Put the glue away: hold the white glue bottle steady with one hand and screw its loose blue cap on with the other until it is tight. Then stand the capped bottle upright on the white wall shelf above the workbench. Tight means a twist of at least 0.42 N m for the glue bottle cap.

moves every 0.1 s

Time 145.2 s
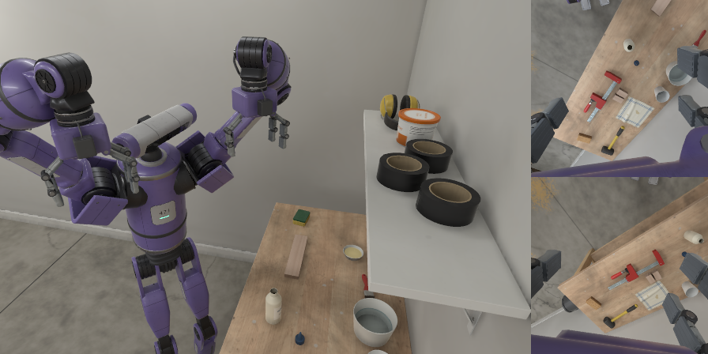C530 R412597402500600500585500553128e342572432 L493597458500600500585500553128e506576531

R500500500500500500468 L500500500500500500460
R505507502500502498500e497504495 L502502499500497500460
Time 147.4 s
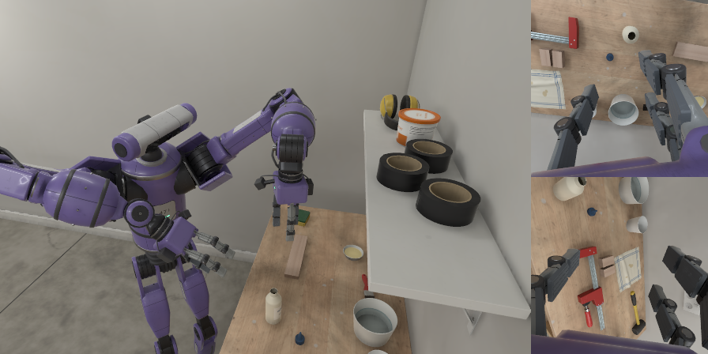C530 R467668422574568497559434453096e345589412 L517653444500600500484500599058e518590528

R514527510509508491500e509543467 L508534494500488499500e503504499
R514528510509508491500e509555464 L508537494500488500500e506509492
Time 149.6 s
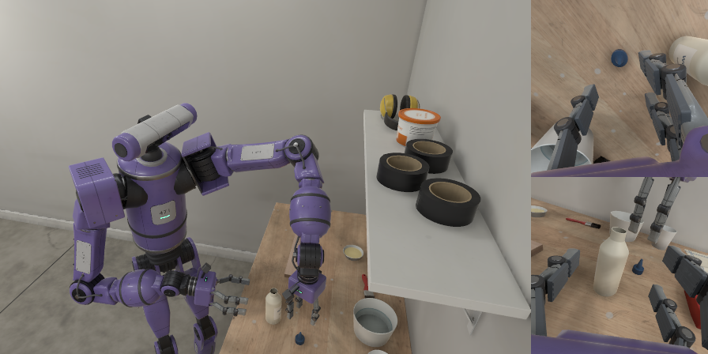C530 R483732454599514496496499400096e340740467 L532731434500600500421500562058e529621503

R500506502e499501507
Re500500501
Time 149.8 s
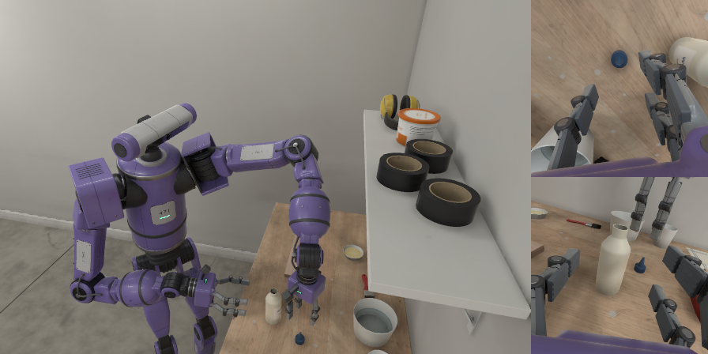C530 R482733455599514496496500400096e339741469 L531731434500600500421500562058e529621503

hold
hold
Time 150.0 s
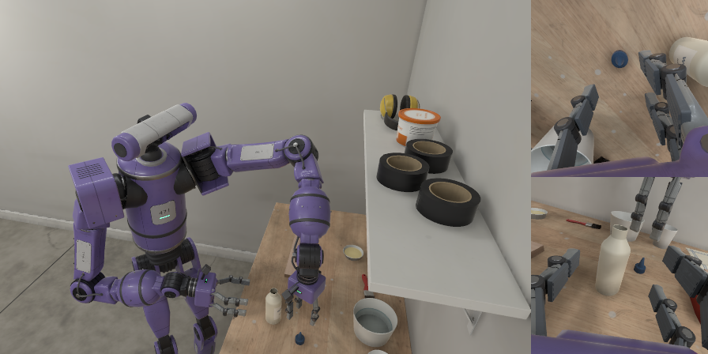C530 R483733455599514496496500400096e339741469 L532731434500600500421500562058e529621503

R506508501e506503505 L501510502
R515518501e515506511 L502523503
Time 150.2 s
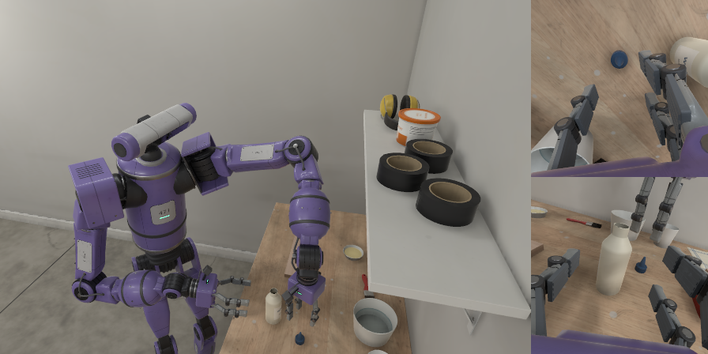C530 R484736455599514496496500400096e340741470 L532734434500600500421500562058e529622503

R524525501e523507514 L502534504
R529526501e528506512 L503536502
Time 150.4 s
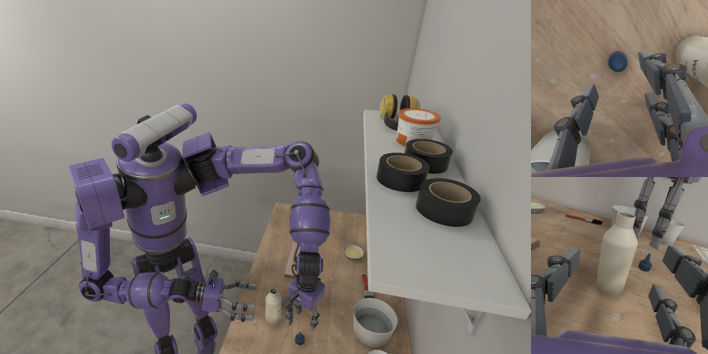C530 R490741455599513496496500400096e345743473 L532742435500600500421500562058e530626501

R529521500e528504507 L501534501
R527515500 L499531501
